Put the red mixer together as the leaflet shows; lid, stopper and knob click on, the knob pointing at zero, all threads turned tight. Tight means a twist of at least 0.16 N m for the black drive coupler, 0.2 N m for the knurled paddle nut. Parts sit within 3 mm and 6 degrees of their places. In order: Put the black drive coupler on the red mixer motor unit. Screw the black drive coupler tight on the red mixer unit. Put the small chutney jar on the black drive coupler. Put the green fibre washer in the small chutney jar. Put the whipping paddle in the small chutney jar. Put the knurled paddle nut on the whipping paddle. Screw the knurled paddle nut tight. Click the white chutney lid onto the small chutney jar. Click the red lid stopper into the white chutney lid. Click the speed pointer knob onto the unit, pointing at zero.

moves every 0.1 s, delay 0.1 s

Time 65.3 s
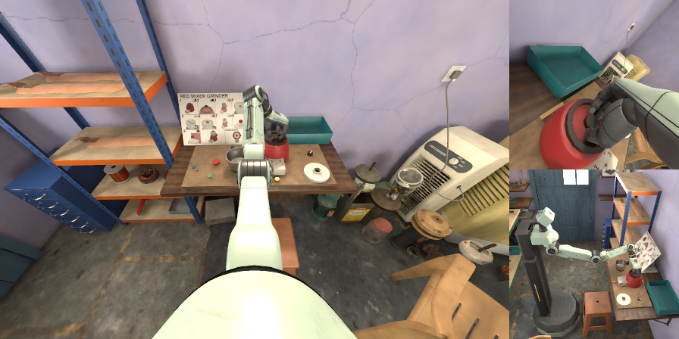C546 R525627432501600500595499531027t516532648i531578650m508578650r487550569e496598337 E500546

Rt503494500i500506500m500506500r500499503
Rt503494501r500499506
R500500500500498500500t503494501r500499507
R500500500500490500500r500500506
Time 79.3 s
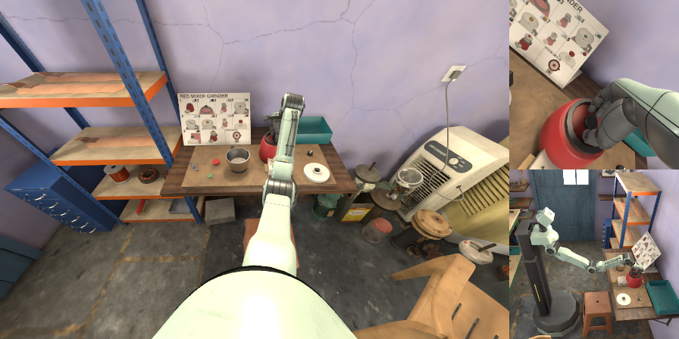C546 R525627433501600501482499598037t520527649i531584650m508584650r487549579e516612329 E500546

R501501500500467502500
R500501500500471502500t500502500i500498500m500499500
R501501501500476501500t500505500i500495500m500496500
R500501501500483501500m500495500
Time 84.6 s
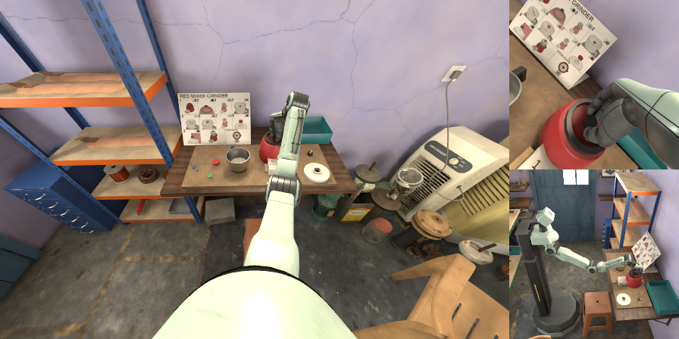C546 R525627433500600501475499597025t519532649i531577650m508576650r487548579e519609330 E500546

Rr500500496
R500500500501506500500t505538485i497480493m499481492r500500497
R500500500500515500500r500500497
R499500501500520500500r500501497
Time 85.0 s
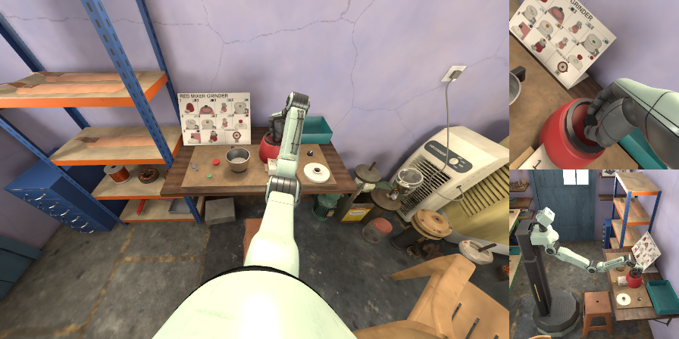C546 R525627432500600502478498598022t519535648i531576650m508575649r487548574e518611329 E500546

R499500501500521500500
R499500500500521500500m499482492r500501497
R499500500500522499500
R499501501500522499500r500501498
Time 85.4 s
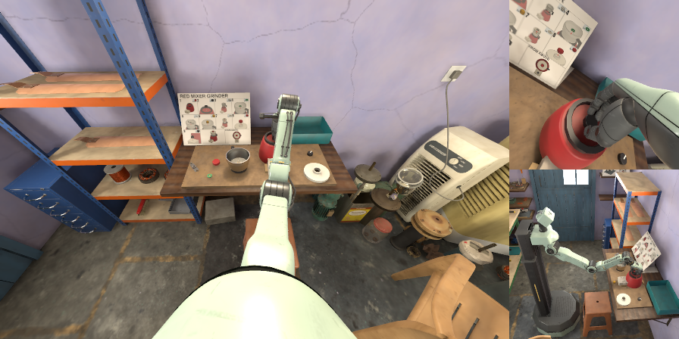C546 R525627432499600501510499600022t519534648i531576650m508575649r487549570e513614329 E500546

R499501501500521499500
R499500501500521499500r500502499
R499501501500521500500
R499501501500521500500
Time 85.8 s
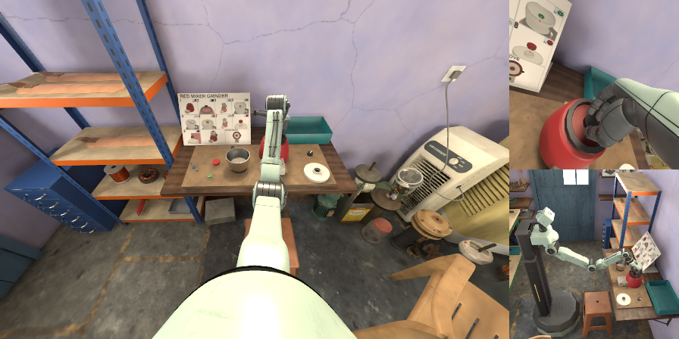C546 R525627432501600501542498591022t518534648i531576650m507575650r487551568e507615329 E500546

R500500501500521499500
R500500501500518499500
R500500501500513499500
R500500500500510500500t511538484m500481491r500500499
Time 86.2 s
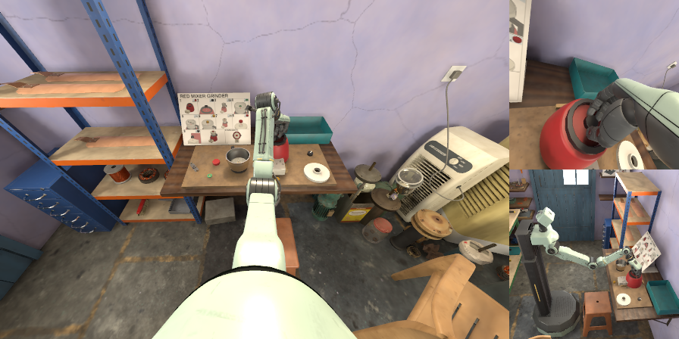C546 R525627432501600501567498574021t514535648i531575649m507575650r487552568e502612331 E500546

R500500500500510500500
R500500500499510500500
R500500500499509500500t513538484
R500500500500509500500
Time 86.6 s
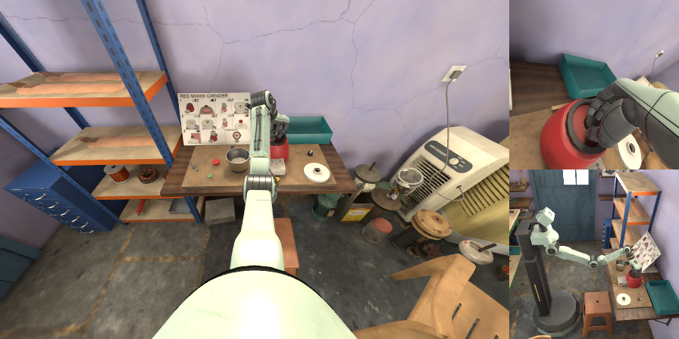C546 R524627433501600501577498564021t513535648i531574649m509576650r487552567e500609333 E500546

R500500500500510500500
R500500500500510500500t515538484m498479490
R500500500500509500500
R500500500500509500500
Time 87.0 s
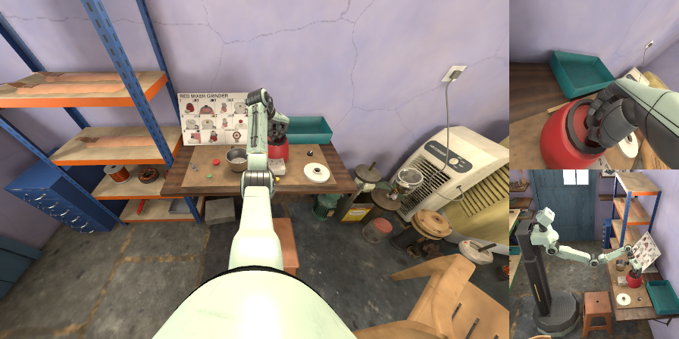C546 R524627433501600501585498553021t513535648i531574649m509576650r487552567e498606334 E500546

R500500500500510500500t516538484
R500500500499510500500
R500500500499510500500t517539484
R500500500500510500500
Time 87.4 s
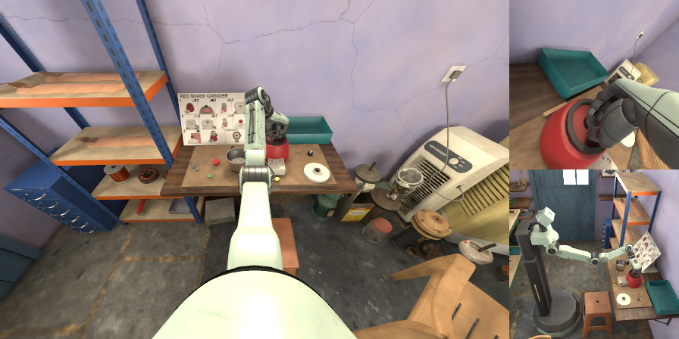C546 R525627433502600501591498541021t513535648i531574649m509576650r487552567e497602336 E500546

R499500500500510500500t518539484
R499500501500507500500
Rt520539484i496481493
hold
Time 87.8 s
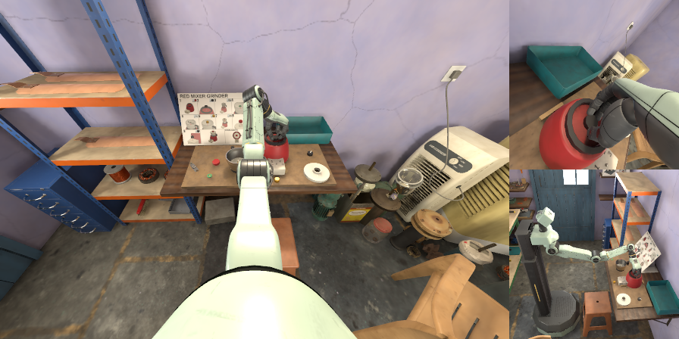C546 R525627432502600500596498529021t513535648i531574649m509575650r487552567e496597338 E500546

hold
Rt515526492i497487496m499487494
Rt504506499i499497499m500497499
Rt500499500i500501500m500501500
hold
Rt501500500i500501500
R499501500500501500500t502500500i500501500m500500499
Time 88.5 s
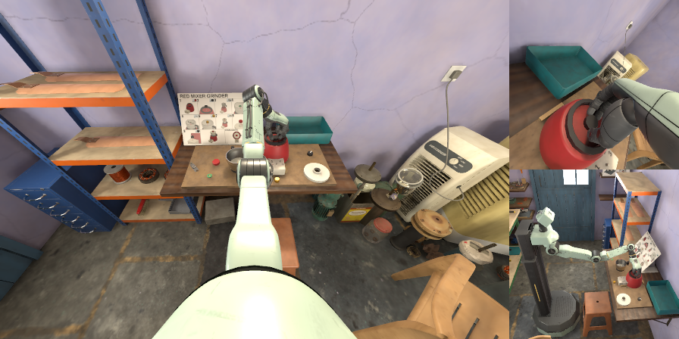C546 R524627433502600500596498529025t511533648i532576650m508577650r487552567e496597338 E500546

Rt502497500i500504500m500503500
Rt505493501i499508500m500507500r500498505
Rt507492501i499508500m500507500r500498506
Rt508494501i499504500m500504500r500499508
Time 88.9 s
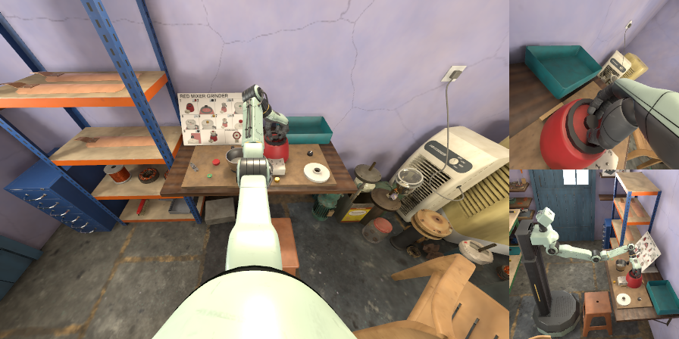C546 R524627433502600500596498528031t513531648i532580650m508581650r487551568e496597338 E500546

Rt507496500r500499507
Rt506498500m500499500r500499506
R501501500500498500500
R501501500500491500500t502500501
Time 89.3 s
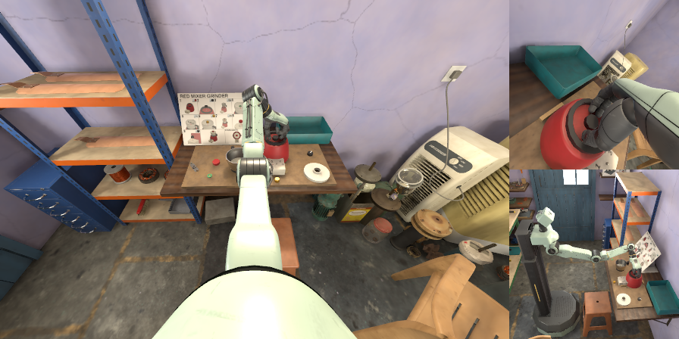C546 R524627433501600500596499528041t521525648i531585650m509585650r487549578e496597338 E500546

R500500500500482500500t500501501r500500501
R500501500500473500500t497503500i500498500m500498500
R501501500500469500500t497513497i499494499m499494498r500500498
R501501499500473500500t498518495i499491498m499492497r500500496
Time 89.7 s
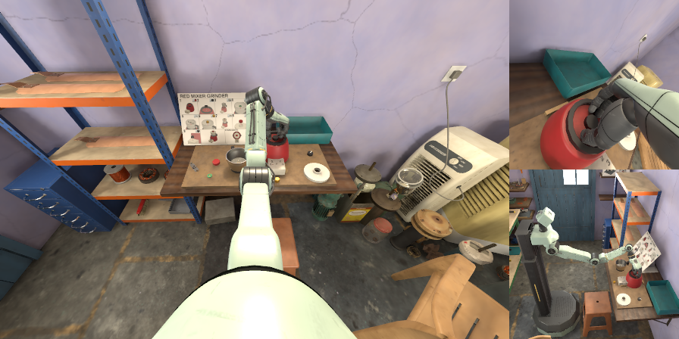C546 R524627433501600501585499552039t523526649i531584650m508583650r487549580e498605334 E500546

R501501500501481500500t500522494i499489497m499489496
R501499500501491500500t502530490i499485496m500486495r500500496
R501499501500499500500t501532489i499485496m500485495r500500497
R501499501500504500500t501533487i498484495m500484494r500500497
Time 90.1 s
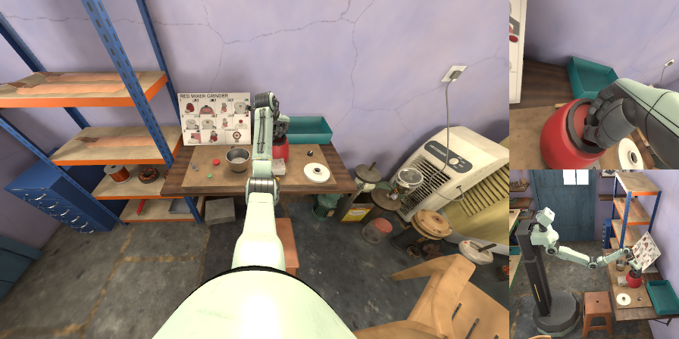C546 R524628432501600501567498574023t523535647i530577649m507577648r487549575e502612331 E500546

R501500501500507500500t501534487i498484495m499484494r500501497
R501500501500509500500r500501497
R501500501500510500500r500501497
R501500500500509500500
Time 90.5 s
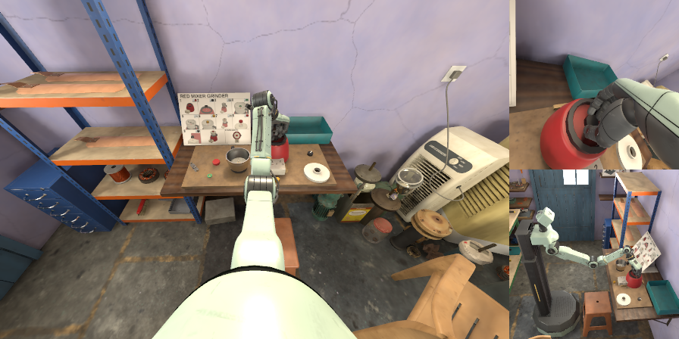C546 R524627433501600501573499568022t521535648i531576649m507577648r487549571e501610332 E500546

R501500500500509499500t504535486r500501498
R501500500500510499500
R501500500500510500500
R501500500500509500500m500483493r499501499
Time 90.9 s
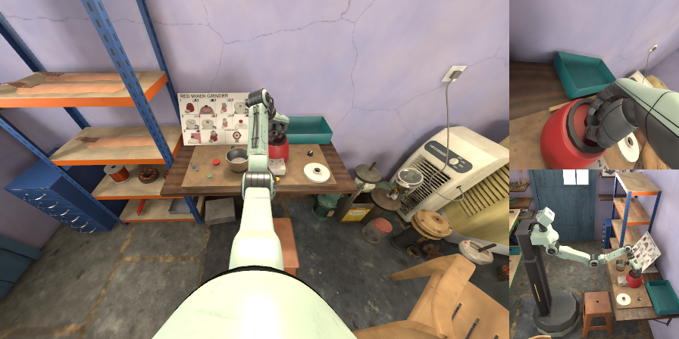C546 R524627433502600501582498557022t518536647i532575649m507577649r487551569e499607334 E500546

R502500500500509500500
R502500500500510500500t509535486
R501500499500510499500
R501500499500510499500
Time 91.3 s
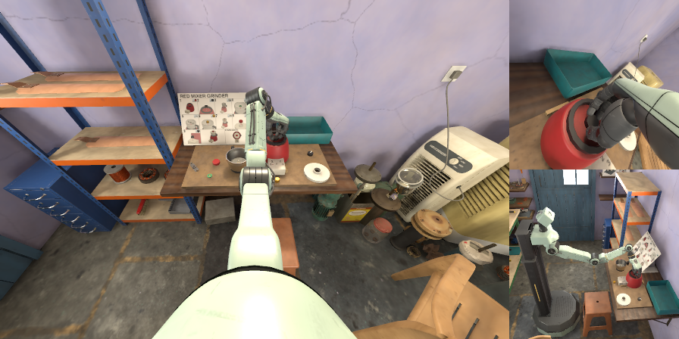C546 R524627433501600500589499545021t516536647i532574649m507577649r486551568e498603335 E500546

R502500499500510500500t512535486m500482492
R502500499500510500500
R502500499500509500500t514535486m499481492
R502500499500506500500
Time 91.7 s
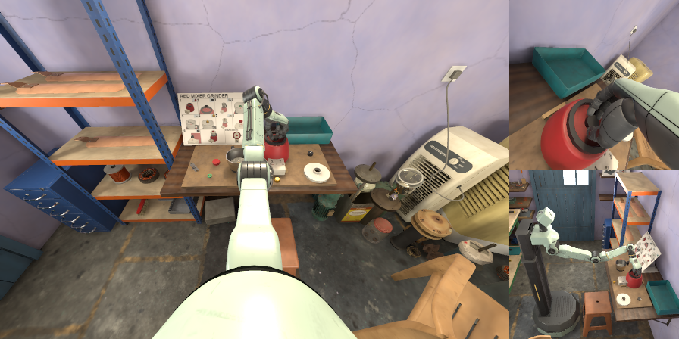C546 R524627433502600500594498533021t515536647i532574648m509578649r486551568e496599337 E500546

Rt514535485i496487495m498480491
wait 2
R502500498t510524492i498491497m500487495
Rt502506499i500498499m500497499
Rt499500500i501500500m501500500
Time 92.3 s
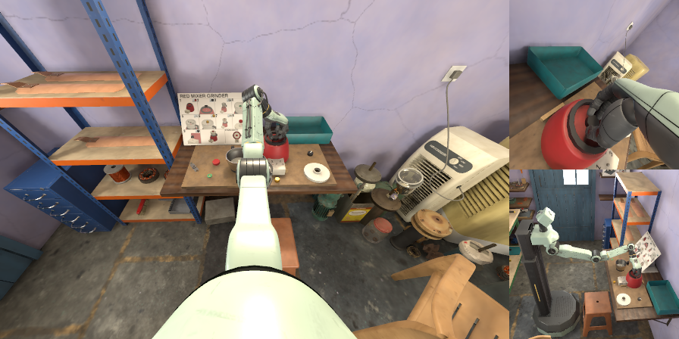C546 R524627433502600500596498529022t517535647i531574649m508578649r486551568e496597337 E500546

Rt499500500m500501500
Rt500500499i500501500
Rt500500499m499501500
Rt500498500i499504500m500504500
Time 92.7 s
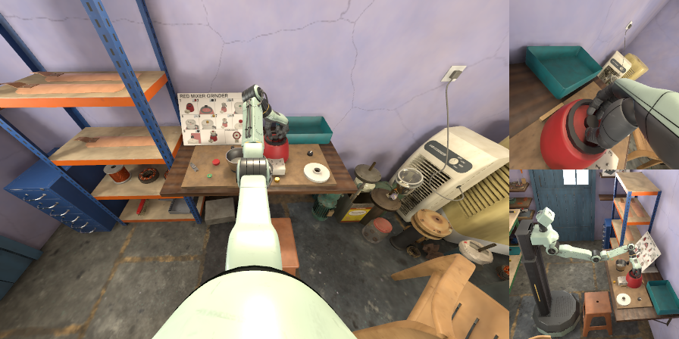C546 R524627433502600500596498528026t517533648i532576649m508580649r486551568e496597338 E500546

Rt500497500i499504500m500503500
R500497500t500496500i499504500m500503500r500500501
R500488500t501492500i500507500m500505500r500498505
R500479500t502494501i500507501r501497508
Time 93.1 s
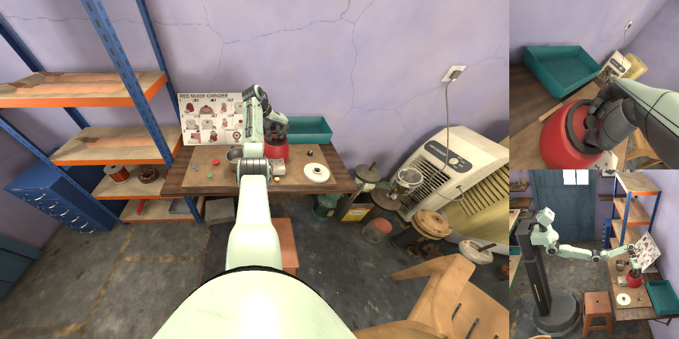C546 R524626433502600500596498528034t517529647i531580649m507584650r486551568e496596338 E500546

R500475500t502497501r501497508
R500477500i499503501m501501500r501499506
R500485500r500500504
R500492500
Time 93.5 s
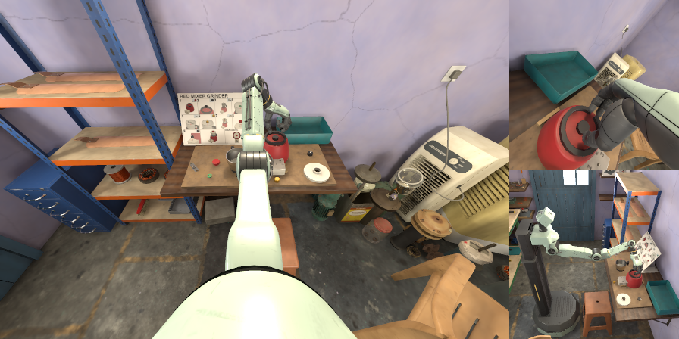C546 R525616433502600501596498528044t519524648i531587650m508588650r487548578e496591339 E500546

R500497500
R500498500r500500501
hold
hold
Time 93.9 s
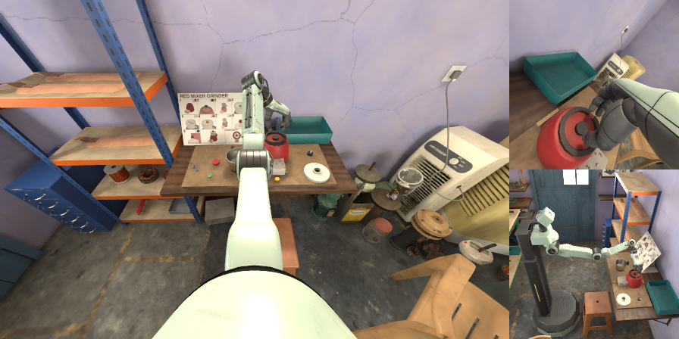C546 R525615433502600500596498528044t519525648i530587650m508588650r487548579e496590340 E500546

hold
Rt501499500i500502500
Rt500488502i501515499m500507500r500500503
Rt498466500i500534495m499522499r499504521
Rt498447489i498552485m498550489r496538550
Rt500450480i496546481m497555480r495583547
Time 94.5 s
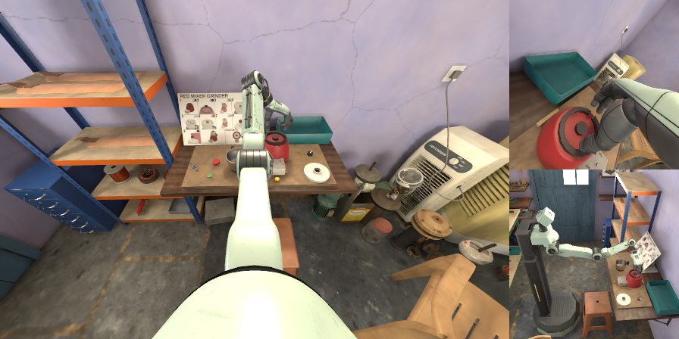C546 R525615433502600500596498528087t518501650i531612648m508603649r486549594e496590340 E500546

Rt499466479i497534481m498538483r496598519
Rt501483487r501570493
Rt502494494m499509494
Rt502497496r502510494
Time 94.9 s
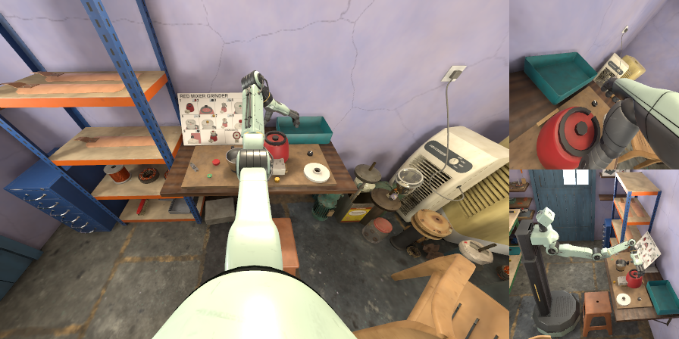C546 R525615433502600500596498528115t518458629i528655627m506650631r483650626e496590340 E500546

hold
R497500499500497500500t500507507i500496503m500496504r500498503
R492502496500489500500t500512511i500493507m500492508r500493507
R487505493500481500500i500490509m500489510r500490510
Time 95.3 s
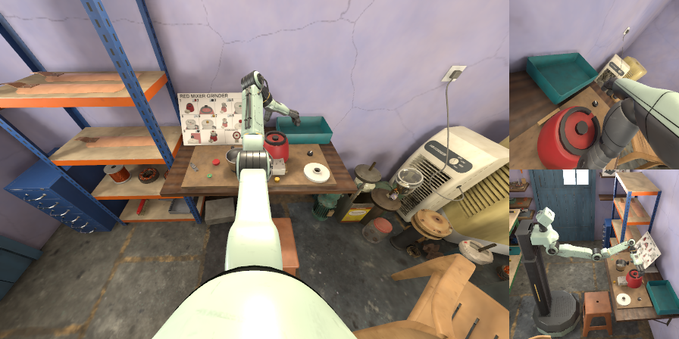C546 R523615432502600500595498532115t519460630i527653628m505653630r484654625e495591339 E500546

R483506490500476500500t500509505i500489509m500489509r500489509
R481506489499473500500t500508504i500492507m500494504r500494505
R480507488499470501500m500495504r500494504
R478507488499467501500t500503502i500496503m500497502
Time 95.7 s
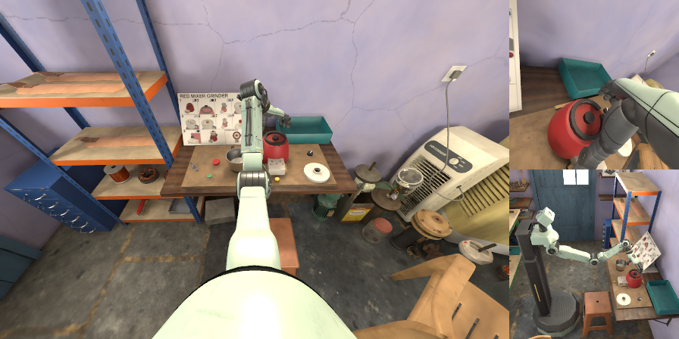C546 R516618428502600501575498566115t519472639i527642638m505642640r484643635e495607334 E500546

R476508487499465501500t500499500i500496501m500497501r500497502
R476508487499465501500t500491495i500498501m500499500
R476508487499465501500t500496497
R476508487499465501500t500502501m500500501
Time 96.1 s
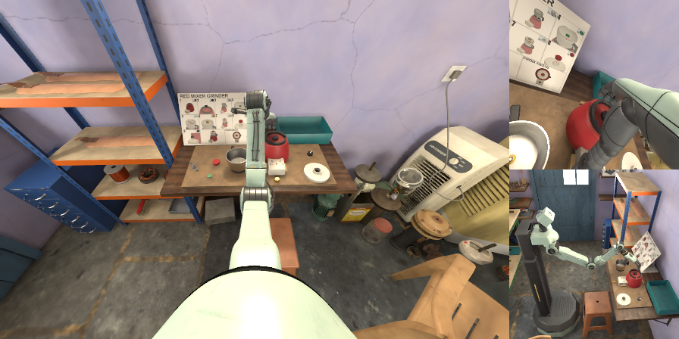C546 R505621422502600501531499595115t520469638i527638640m505639641r484639637e497619327 E500546

R476508487499465501500t500504502
R476508487499465502500t500505502i500498501
R476508487499465502500t500501500i500500501
R476507487499465501500
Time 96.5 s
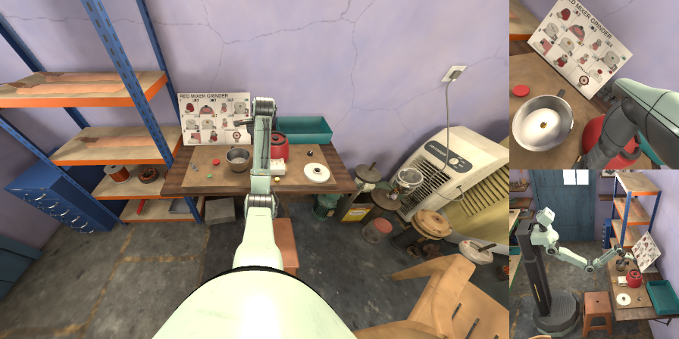C546 R494625416502600501477499597115t520474640i527638641m505639642r484639637e501624324 E500546

R476508487499465501500
R476508487499465502500
R477507487498466501500
R478506489498469501500
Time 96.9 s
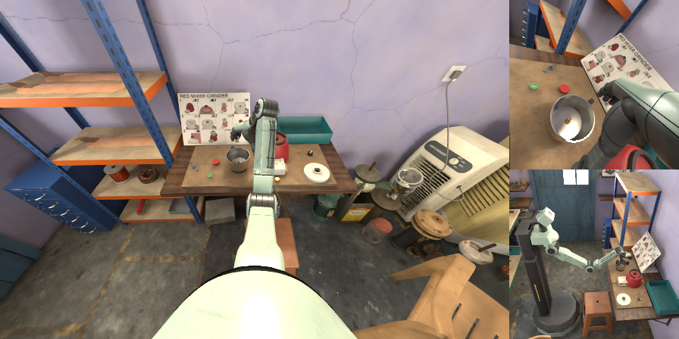C546 R483628410501600501429500571115t520474639i527639641m505638642r484639637e503624324 E500546

R482505491499475501500
R489503494499484501500
R494501497499491501500
R497501498499496501500
